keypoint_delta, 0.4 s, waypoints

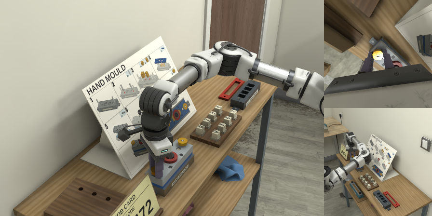R -21 817 937, 0 100 0, -41 0 91, 27. Camera 894, 0 55 84, 100 1 0

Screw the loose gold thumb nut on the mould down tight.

R500500500484499523517499477
